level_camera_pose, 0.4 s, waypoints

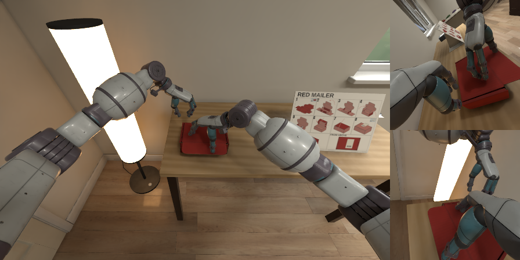R 32 525 490, -20 98 -5, -69 -10 72, 119, tips 21 -13 152, 30 128 154, 6 129 155. L -59 477 637, 0 100 6, -99 1 -14, 30, tips 21 -33 153, 30 -83 154, 5 -84 154. Base. Head 0 43. Camera 1410, 0 68 73, 100 0 0
R508631373480598495431490572119t500500500i500500500m500500500 L485619409500600506401501486030t500500500i500500500m500500500 B500500500 E500500

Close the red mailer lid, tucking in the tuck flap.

R508634372476597500433483572119t501502501i500501500 L499624420500599483401498488031
